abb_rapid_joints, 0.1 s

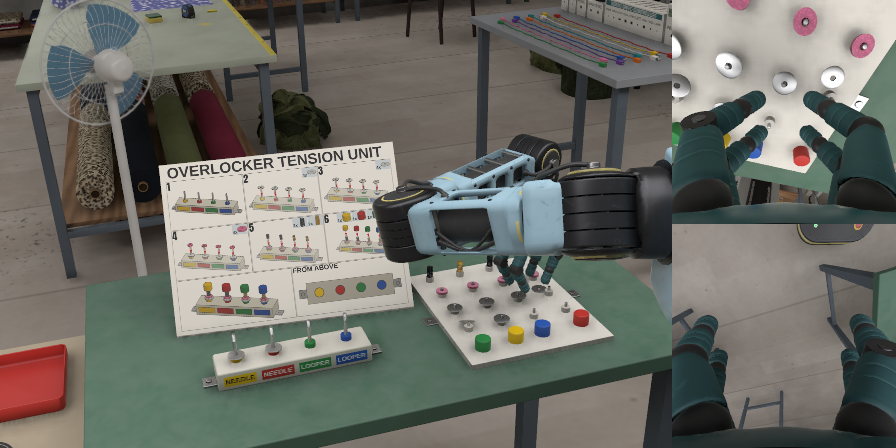R joints -1 119 18 123 -57 87 127, 361 -308 279, 0 0 -100, 0 100 0, 112, tips 19 -66 131, 19 66 131, -19 66 131, -19 -66 131. L joints 61 54 -68 107 -106 93 -7, 457 232 65, 0 0 -100, 57 -82 0, 32, tips 19 24 131, 19 -24 131, -19 -24 131, -19 24 131. Torso joints 721. Base. Camera -801 492 770, 90 5 -42, 3 -100 -5
T_ROB_R: MoveAbsJ [-1.4,119.0,18.3,122.5,-56.9,87.2,126.9], vmax, fine, tool0;
T_ROB_R: g_MoveTo 111.7;
T_ROB_R: Set_thumb [18.6,-65.9,131.2];
T_ROB_R: Set_index [18.6,65.7,131.2];
T_ROB_R: Set_middle [-18.6,65.7,131.2];
T_ROB_R: Set_ring [-18.6,-65.7,131.2];
T_ROB_L: MoveAbsJ [60.9,54.1,-68.0,106.5,-106.4,92.6,-6.5], vmax, fine, tool0;
T_ROB_L: g_MoveTo 32.0;
T_ROB_L: Set_thumb [18.6,24.4,131.0];
T_ROB_L: Set_index [18.6,-23.8,130.7];
T_ROB_L: Set_middle [-18.6,-24.0,130.7];
T_ROB_L: Set_ring [-18.6,23.7,130.8];
Set_torso [721.1];
Set_base [0.0,0.0,0.0];

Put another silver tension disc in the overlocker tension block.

T_ROB_L: MoveAbsJ [60.3,54.0,-68.4,106.1,-107.1,91.7,-6.7], vmax, fine, tool0;
T_ROB_L: Set_thumb [18.6,24.2,130.9];
T_ROB_L: Set_index [18.6,-23.7,130.8];
T_ROB_L: Set_middle [-18.6,-23.3,130.5];
T_ROB_L: Set_ring [-18.6,23.2,130.6];
Set_base [-0.1,0.1,0.0];
